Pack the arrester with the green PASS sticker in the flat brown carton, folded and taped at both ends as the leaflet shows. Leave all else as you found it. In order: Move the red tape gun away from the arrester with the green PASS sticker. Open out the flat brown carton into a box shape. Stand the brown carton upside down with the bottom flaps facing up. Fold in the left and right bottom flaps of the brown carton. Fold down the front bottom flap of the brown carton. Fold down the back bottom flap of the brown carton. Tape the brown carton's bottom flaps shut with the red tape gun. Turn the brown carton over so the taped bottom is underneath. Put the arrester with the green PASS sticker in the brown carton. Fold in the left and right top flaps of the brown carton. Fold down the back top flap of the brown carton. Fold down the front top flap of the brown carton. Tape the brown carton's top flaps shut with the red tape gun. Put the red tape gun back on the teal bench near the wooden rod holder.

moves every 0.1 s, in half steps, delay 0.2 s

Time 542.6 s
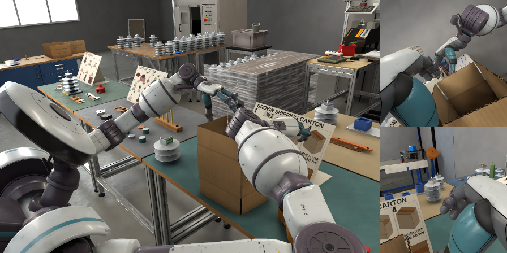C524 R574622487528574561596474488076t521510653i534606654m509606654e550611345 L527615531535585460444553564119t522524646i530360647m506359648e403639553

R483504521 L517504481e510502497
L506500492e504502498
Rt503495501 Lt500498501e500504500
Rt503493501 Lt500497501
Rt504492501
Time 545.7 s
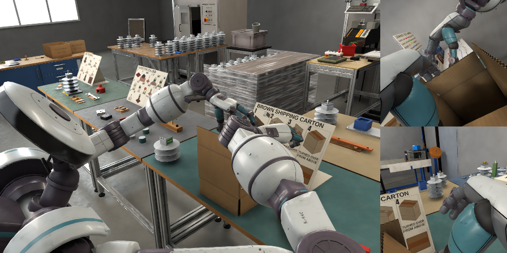C524 R567624483526574562596474491076t521510653i534606654m509606654e549612341 L538627518531591471439542568119t521523646i530360647m506359648e408639551

R455496472492492506500 L506520498506500506500
R413490445486484507500e490480455 L508526494513500513500
R393486432482476509500e487474441 L510530491519500517500
R401486433479472511500 L513542489525500523500t501503499
R413490438477470511500e483478441 L517550489527500527500m500507503
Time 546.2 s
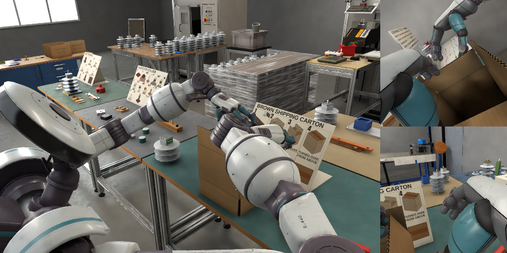C524 R555623476519578559597477499076t521510653i534606654m509606654e549611336 L538628518527593476437536569119t521524646i529359647m506355646e410636550

R417496442476468509500e483476449 L520564491529498529500t501498501i501503501m501504501
R406496463474466505500e489470481 L520578493529498529500t501494503i501508504
R394496491472464501500e499464520 L518592497529498529500t502493502i501518508m500500499
R397504527472464493500e509462565 L516596501525498525500t502489503i502526513m500503500
R411510558475466487500e513460593 Lt503488504
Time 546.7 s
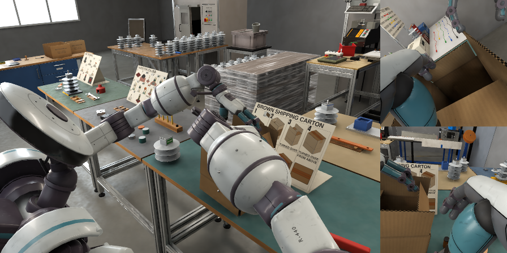C524 R529620461502589546594483528076t521510653i534606654m509606654e545605324 L538628516514599491434516573119t519520647i527339635m506358647e416627548

R436516587481470477500e512460615 Lt504483505i503538521m500504501
R459518596489476471500e508468615 Lt505480505i503541522m500505501
R483516567495484480500 Lt506476506i503543523m500505502
L518586497519500523500t507475506i503544523m500504501
R514504505502500500500 Li504543522m500503501
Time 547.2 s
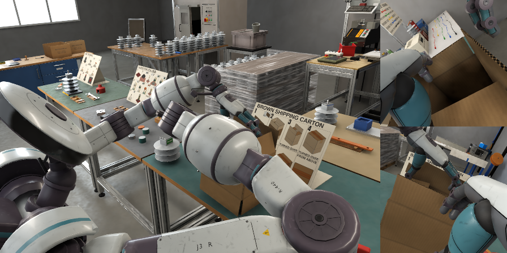C524 R508622477510594532579473554076t521510653i534606654m509606654e547595350 L538629517514599493433515573119t514514648i525334631m506365648e416626548

R518506501 L520592491m500501500
R516512505498500502500 L518506503498500500500t507486503i504518506
Lt506484504i501512504m500505503
Lt503489502i500504501m500503502
Lt501498500
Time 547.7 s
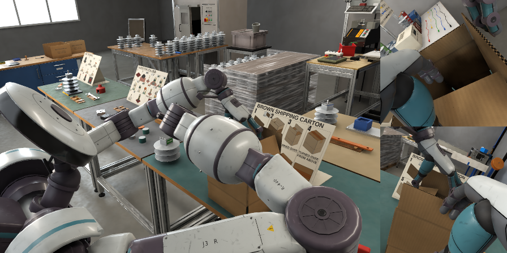C524 R511623477510594531580474554076t521510653i534606654m509606654e547595350 L541631517511599495432511573101t520494653i529379653m506368649e419625547

Li500499499
Lt500519499i501495501m500506504
Lt500520499i501493501m500502504
Lt500520497i501490499m500498502
Lt500513496i500490497m500492499
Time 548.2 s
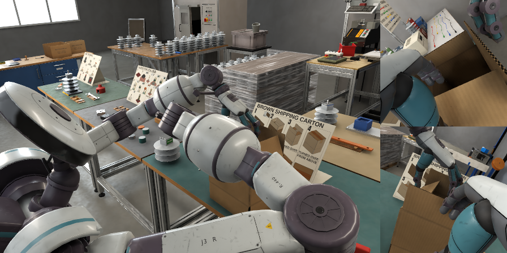C524 R510623477510594531579473555076t521510653i534606654m509606654e547594351 L540629518512599494432513573104t521500654i530378655m506374653e417626548

Lt500513495i500490495m500490496
Lt500513494i500489494m500489494
Lt500508495
Lt500503498
R500500500t500501500i500498500m500499500 L498500502i500499499
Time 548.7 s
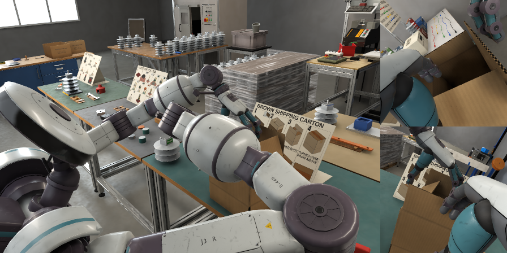C524 R510623477510594531579473555076t521510653i534606654m509606654e547594351 L540629518512599494432513573119t521523647i530362649m506361649e417626548

Rt500505500i500495500m500496500 L496476500
Rt500508500i500492500m500492500 L490446501e500466500
Rt500510500i500490500m500490500 L486426505496502498500e498462500
R500498500t500511500i500489500m500489500 L479428513492502494500e492476504
R500484500t500510500i500489500m500489500 L475454529483504489500e475508511
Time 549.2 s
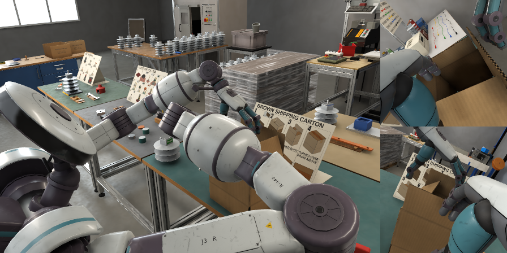C524 R510623478510594531579473555064t521516653i534599654m509600654e547594351 L538623518512599494433513573119t521524646i530360647m506359648e417623548

R500464502t500509500i500496500m500495500 L470482545475506485500
R500450504t500502500i500496500m500495500 L467504556469508480500
R502448506498500502500t500503500 L469506557469508478500
R515458513494498506500e494478506 L469508555469506478500
R531474522490498509500t500499500i500500501e495482510 L471508551469508480500
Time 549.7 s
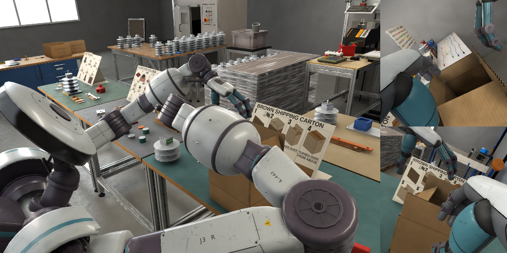C524 R510615478510594531579473555040t521527653i534588654m509588654e547592351 L532614526524594475439535571119t521524646i530360647m506359648e411626550

R541488528485500513500t500501500i499500500m500499500 L480508537479506487500
R542496534485500515500i500499500m501500500 L493506518
R542500534485500515500t500502500m500501500 L500504502498500500500
R543500530485498513500m500501500
R537506528487498511500 L500500498
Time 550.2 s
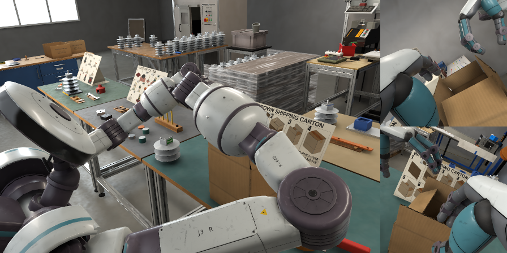C524 R517611484500598521581488558037t521529653i533586655m509586654e546588355 L527615535534585458447553566119t521524646i530360647m506359648e405638552

R531518524490500509500
R519536515494500506500e503514512
R510550507e504516500
R502558500500500500500
R500556498
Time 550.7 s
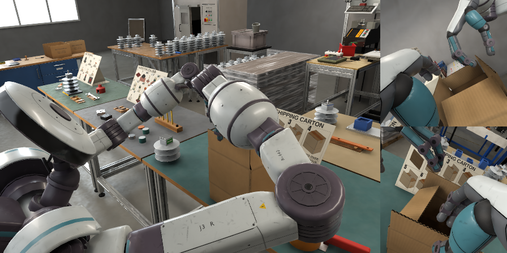C524 R524615489491599511581500559037t521530653i534586655m509587654e546590362 L527615535533585458447553566119t521524646i530360647m506359648e405638552

R500540500
R500520500
hold
hold
hold
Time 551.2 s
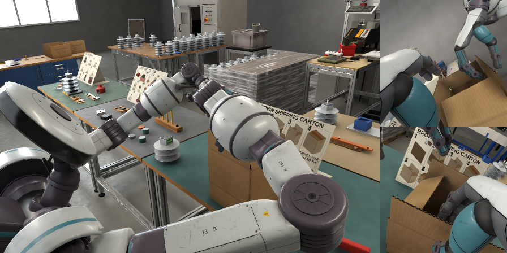C524 R524625489492599512581500559037t521530653i534586655m509587654e548596361 L527615534533585458447553566119t521524646i530360647m506359648e405638552

hold
R500500502
R498500504
R496500504 L500500502
hold
hold
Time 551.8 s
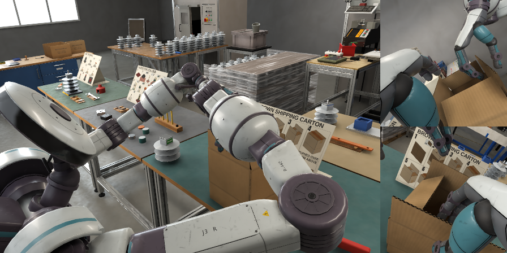C524 R524625489492599512581500559037t521530653i534586655m509587654e548595361 L527615534533585458447553566119t521524646i530360647m506359648e405638552

hold
Rt500502500i500498500m500498500
Rt500505500i500495500m500495500
Rt500505500i500495500m500495500
Rt500505500i500495500m500495500
Rt500504500i500495500m500495500
Rt500504500i500494500m500495500
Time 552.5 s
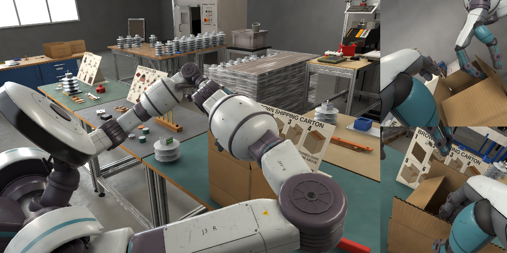C524 R524625489492599512581500559028t522534653i534582655m509583654e548595361 L527615535533585458447553566119t521524646i530360647m506359648e405638552

Rt500504500i500494500m500495500
Rt500505500i500494500m500495500
Rt500505500i500494500m500495500
Rt500505500i500494500m500495500
Rt499505500i500494500m500495500
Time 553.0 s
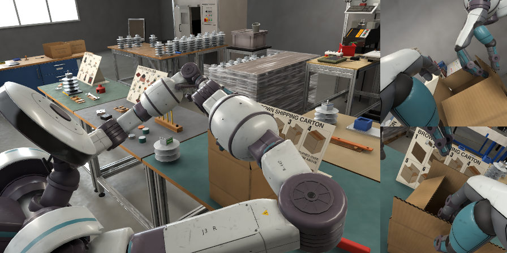C524 R524625489492599512581500559014t522540653i534573655m509575655e548595361 L527615535533585458447553566119t521524646i530360647m506359648e405638552

Rt499505500i500495500m500495500
Rt500505500i500498500m500495500
Rt501506498i499495498m500498499
Rt502515494i498491496m499495496
Rt503523490i497487494m499491494
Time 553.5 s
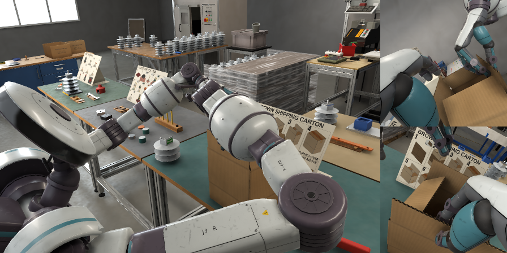C524 R524625489492599512581500559001t521546654i534567656m509567655e548595361 L527615535533585458447553566119t521524646i530360647m506359648e405638552

Rt503525490i496487494m499490494
Ri496487495m499490495
hold
hold
R491500514500498500500
R483500527
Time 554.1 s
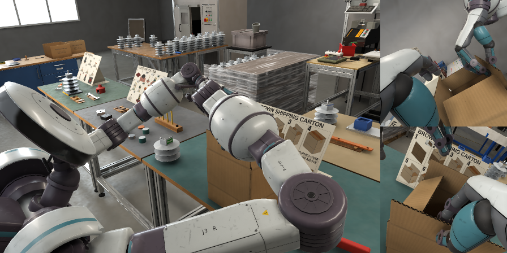C524 R524625489492599512581500559000t521548653i533565655m509567654e548596361 L527615535533585458447553566119t521524646i530360647m506359648e405638552

R478500537500496500500e494488538
R478500539500494500500
R478500537500494500500
R480500533500496500500
R487500521
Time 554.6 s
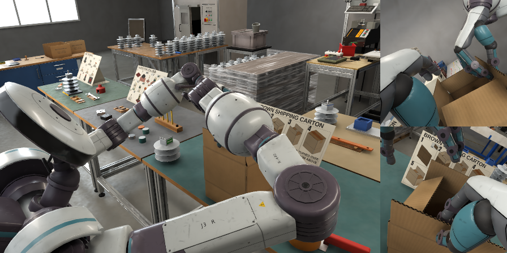C524 R520625496491599512579500561000t521548653i533565655m509567653e547594368 L527615535533585458447553566119t521524646i530360647m506359648e405638552

R495500510500498500500
hold
hold
Rt503518494i498490496m499493497
Rt501506498i499496499m500497499
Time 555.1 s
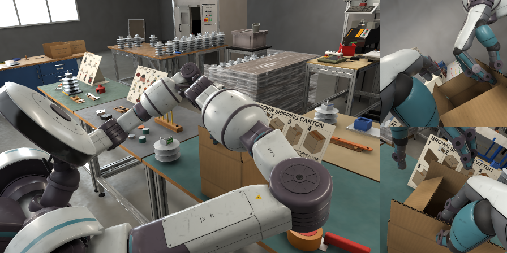C524 R517625500491599511578500563000t521548653i533565655m509567653e546594373 L527615535533585458447553566119t521524646i530360647m506359648e405638552

Rt500499500i500501500m500501500
hold
Ri500501500m500501500
Rt500500499i500501500m500501500
Rt500498500i500503500m500503500
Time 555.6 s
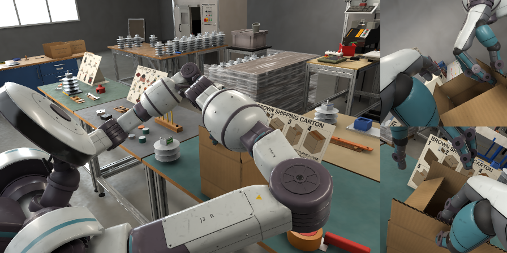C524 R517625500491599511578500563002t521545653i534567655m509568654e546594373 L527615535533585458447553566119t521524646i530360647m506359648e405638552

Rt500493500i501512501m500507500
Rt500490500i500512499m500510500
Rt500489500i500512499m500512500
Rt500489500i500509499m500511500
Rt501494500m500507501
Ri500503500
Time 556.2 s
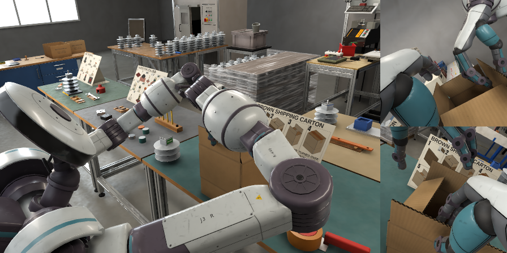C524 R517625500491599511578500563024t521535653i534580654m509579654e546594373 L527615535533585458447553566119t521524646i530360647m506359648e405638552

hold
hold
hold
R500454500t500497500i500504500m500504500
R506412498502502500500t500493500i500507500m500507500e488458501 L500500498
R529404489508510498500t500490500i500510500m500510500e491458480
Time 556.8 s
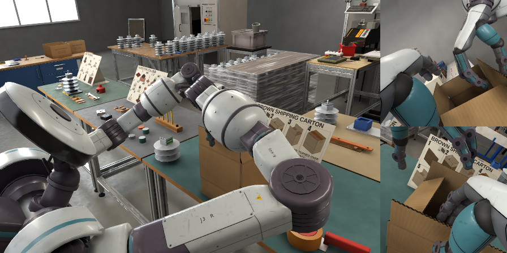C524 R517625500491599511578500563037t522530653i534586654m509586655e546594373 L527615535533585458447553566119t521524646i530360647m506359648e405638552

R555436477516520497500t500489500i500510500m500511500
R578468468522528495500t500489500i500511500m500511500 L502502498
R588486466526530495500t500490500i500510500m500510500
R590498467526532495500e509522436 L504502498
R588498468526532495500e507520436
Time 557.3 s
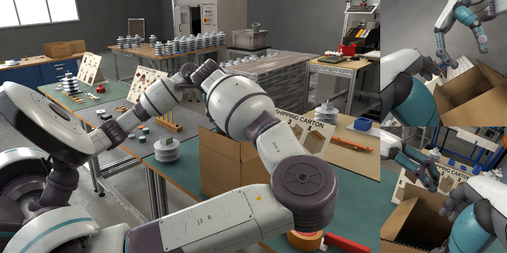C524 R531607496497596526587490548070t521513653i534603655m509604655e546590363 L528615534533585458447553566119t521524646i530360647m506359648e405638552

R586496468526532495500 L500498498
R586496468526532493500
R588498468526532493500
R586496468526532495500e504526458
R586496468526532495500e502522464 L502500498
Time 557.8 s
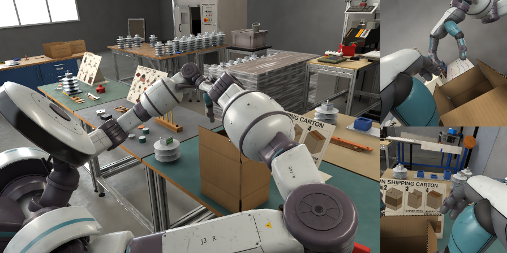C524 R552606489509589545595479522076t521510653i534606654m509606655e547595352 L528615534533585458447553566119t521524646i530360647m506359648e406638552

R584498470526532493500e502522470
R575520478524530493500e503528480
R565540487522526495500
R532574504514518497500 L502502500
R501592518
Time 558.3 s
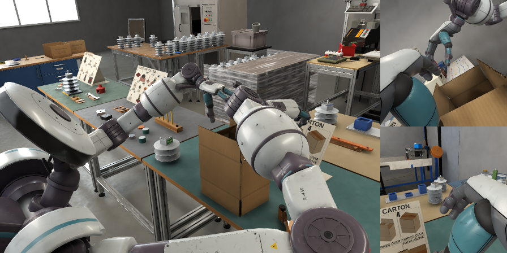C524 R574608483527576560596474489076t521510653i534606654m509607655e548603343 L528615534533585458447553566119t521524646i530360647m506359648e406638552

R487572519e505524514
Re502508508 L500500500
L498498498
hold
hold
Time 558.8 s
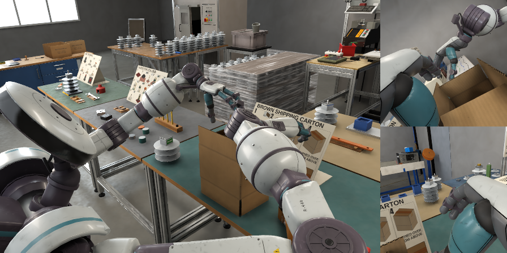C524 R574621486530574561595474484076t521510653i534606654m509607655e550609345 L528615534533585458447553566119t521524646i530360647m506359648e406638552

R491514512498496500500 L520508467500498500500
R481526525498494502500 L537516436500496500500e512510495
R472524531 L542522430
R477512529e502500532 L532518454
R477510527e500494530 L519518475500498498500
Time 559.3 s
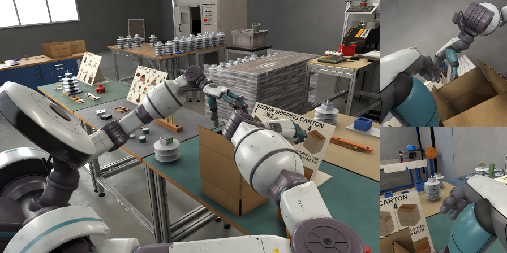C524 R571624489528574561596475487076t521510653i534606654m509607655e550611348 L534618524534585459446553565119t521524646i530360647m506359648e408639551

R479514525 L511516485498498494500
R481518521 L507516490
R483522519 L507520490496500494500
R489524515 L506520492
R493528512t499495501 L504524496498502496500t501500500
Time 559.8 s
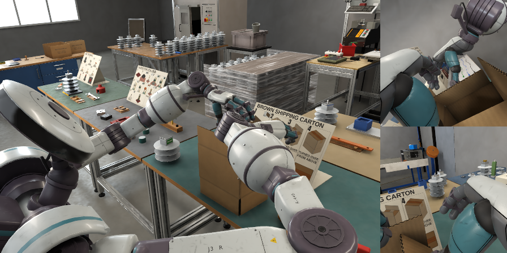C524 R566627494528574561596475487073t522513653i534606654m509607655e550610353 L537621520536584459446554564119t521524646i530360647m506359648e409642550

R495532510t499494501 L504526498498502496500
R497536510t498492501 L504530500496500494500
R499536512t496489500
R503530512498500498500t494487500e502504504 L508526504t504500499
Rt492485499 Lt506501499
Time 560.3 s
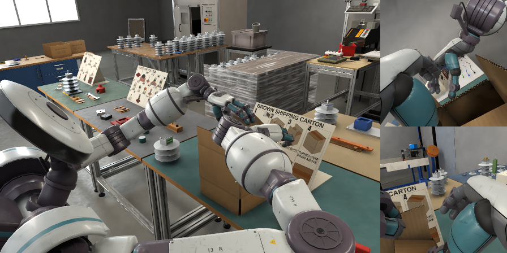C524 R564630495527574562596475487069t526518654i534606654m509607655e551613355 L537623518538583460448555565119t518524646i530360647m506359648e408644549

Rt491483499
Rt489481499 Lt507502500
R502522508t489481498 L508524498498500500500t507503500
R502518504t488480498 L512530495506500508500e504490498
R504514498t488479498 L518536491513498515500e510474499
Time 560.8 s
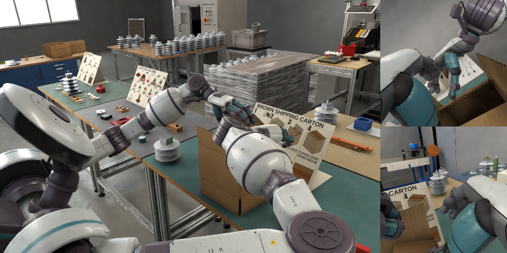C524 R564630495527574562596476487070t526516654i534606654m509607655e551613355 L537623519538584461448554566119t520523645i530360647m506359648e409645550

R506510492t488480498 L521540489517498519500t504504499
R507508488 L519538489521498519500
R503502484 L514532491523498519500t498502499
R503496476t491495498 L510526493521498517500t496502499
R508488468t491499498 L508522496515500513500t495502499
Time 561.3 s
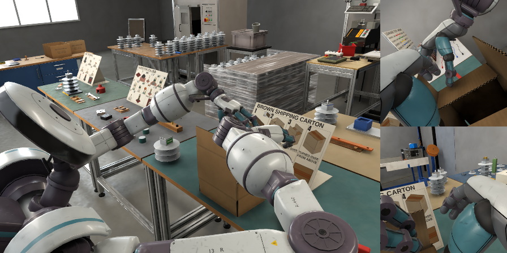C524 R565630493527574562596476487087t521500653i534606654m509607655e550612353 L539630517524594477440533573119t528525646i530360647m506359648e413637549

R512480459t493501499 L506518498512500509500t496501500
R513474449t499504500 L504518500510500508500t497501500
R489474439496494502500t507509502e491484435 L502518498510500508500e506496496
R451482435488482507500t508509502e488480427 L502518500510500508500t498499500e508484496
R421484436484474509500e484478427 L504524500512500509500m500501501e508482496
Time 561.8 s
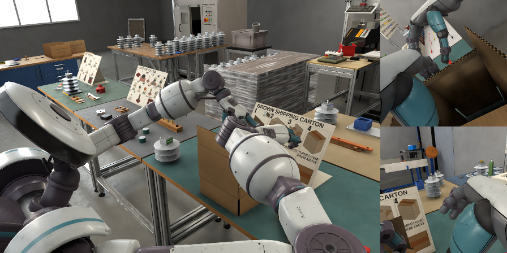C524 R567626483528574561596474487085t514501652i534606654m509607655e550612344 L540634516513599490437516576119t522526645i530359647m506358648e418630547

R409484437480470509500e483480431 L504534500513498511500t499498501i499501501
R409488439478468509500e483484437 L502540500513498511500m500502501
R411488439477466511500t501501500e481484443 L502530502508500508500t500498501
R406492453476466509500e486480459 Lt501498501i500501500
R393494477472466503500e494466502 Lm500503502
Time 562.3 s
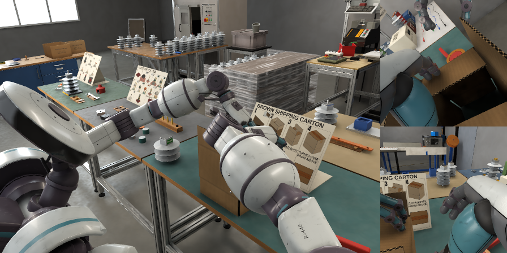C524 R546622467510584553597480513077t521509654i534606654m509607655e546607327 L541637515506600500435503576119t519525645i529360648m506357647e421625546

R387496510472466497500e504456544 Lt502498501m500503502
R394502543475466489500 Lt502497501m500503502
R414506570479468481500 Lm501504502
R435512591485472471500e514466617 Lt503497501
R460510580493480474500e505470594
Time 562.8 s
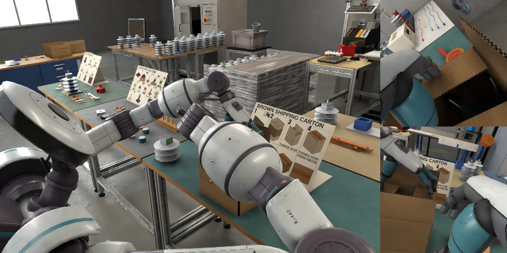C524 R519621465501593536588483543077t521510654i534606654m509607655e545599330 L540637515505600500436503576119t520525645i529360647m505357648e421625546

R482506547499490484500e501484550 Lm500505502
R499502514500496496500e501500512
Lt502497501m500507503
L502522502
hold
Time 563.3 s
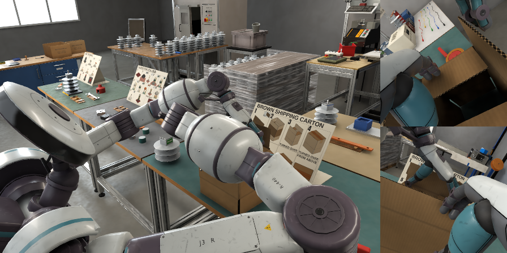C524 R512622477511594532579473554077t521510654i534606654m509606655e547594349 L541637515505600500436504577119t521525645i529360647m506357647e421625546

Lt503496502m500507503
R504504502 Lt504496502
R506506504 Lm500508503
Lt504496502
hold
Rm499500499 Lt504495502m500508503
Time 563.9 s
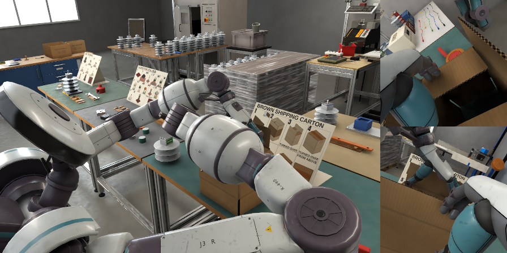C524 R512623477510594532579473554077t521510654i534606654m509606655e547594348 L541637515506600500436504577119t522525645i529360647m506358648e421625546

hold
R504502506500500500500
R500508542503498488500 Lt504495502m500509503
R498516586507494476500
R507534602512492467500m501501501e504512588
R524552587518494465500e505528560 Lt503495502
R531570562522496467500e510548535
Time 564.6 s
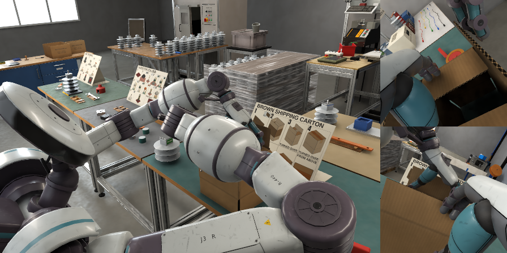C524 R512624484517592535576465555076t521510654i534606654m508605654e547594356 L541637515506600500436504577119t523524645i530360647m505359648e421625546

R528580545524496467500m501503501e512566531 Lm502509502
R520582535524496467500e509572526 Lt503497502
R513576527524498469500m501504501e509568522 Lm503509502
R505552516517498479500m501503501
R502532508 Lt502497501
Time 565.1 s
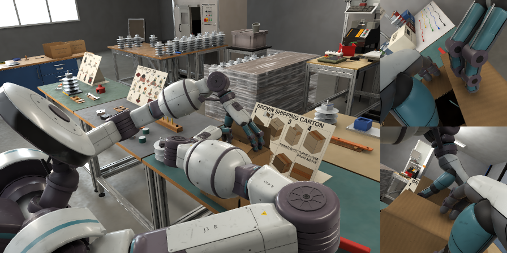C524 R518637500541576550560436548076t521510654i534606654m509606654e549605367 L541637515506600500436504577119t523524646i529360647m504359648e421625546

Lm502509503
Rm500497500 Lt501498501
Rm500496500 Lm502509503
R504506504t500502500m499500500 L500506506502500502500t499497502i500502502m501505503
R506502506t500504500 L496464508502498496500t498494503i500506504m500507504
R508500506 L492420508501496490500t498491504i500509505m500509505
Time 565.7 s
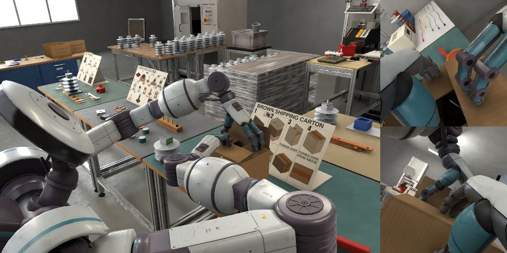C524 R519642501548567556552426543078t521510654i534606654m510610655e550611369 L541637515506600500436504576119t524524647i529360647m506359648e421625546

Rt500499500i500498500m500499500 L490386505499496486500t499490505i500510505m500509504
Rt500503500i500496500m500496500 L490388505499492486500t499491504i500510504m500510503e488452505
L497404514497484488500t500492502i500511502m500510501
R502504502 L503432526491470490500t500491501i500510501m500510500
L512464539484458491500t500491500i500509500m500510500
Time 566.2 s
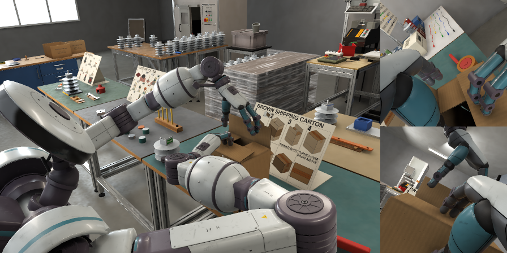C524 R519642502548567556552427543076t522513654i534606654m509611655e550611369 L540619516514599500433509574119t521512652i529372654m506372654e419618547

L516492545482448495500t500490500i500509500m500511500
L518504547480444495500t500490500i500510500m500511500
L516514543478446497500t500489500i501510500m500511500e459504518
L508532540474450505500t500490500i501508500m500505500e461508516
L498550532469454512500t500496500i500503500m500504500e471518513
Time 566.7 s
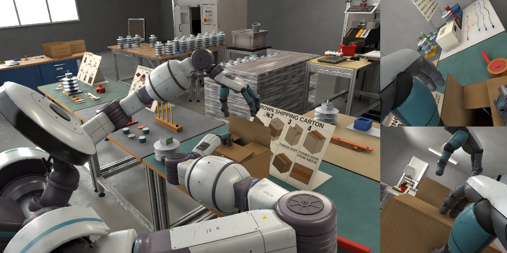C524 R520642502548567556552427543073t522515654i534605654m509610655e550611369 L542609525520598495412520544087t522497653i529389655m506389654e412615550

L489566519467460518500t500497500i500502500e475528511
L474564501471470519500t500492500i500505500m500504500e469526512
L457538478479484515500t500501500i500499500m500501500e459514514
L446516459488494509500t500501500i500500499e457510514
L440512451492500508500e459514512
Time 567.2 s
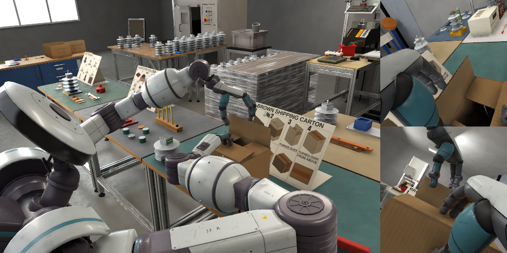C524 R520642502548567556552427543073t522515654i534605654m509610655e550611369 L541621530514596477401515503069t521486653i530397655m506397654e404619553

Rm500499500 L444530451490502509500e463522510
Rt500503500 L454548458485504511500i501506500e468528508
Ri500501500 L469548470482498507500i502508501e468528508
L488516493478484499500
L497488516472468491500i500501500m500505500
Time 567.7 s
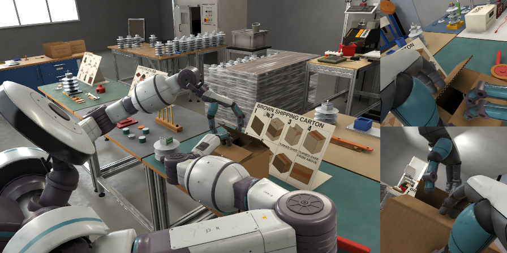C524 R519642502548568556553427543074t521513653i534604654m509610654e550611369 L527626520508594468400508499073t521487653i529394654m505394655e394623556

L492482530469460486500i499498500m500506500
Rt500505500i500496500m500495500 L482496535467456484500m500507500
L474504537467456482500
L470510537467456482500
L470522533467458482500m499504499e412526502
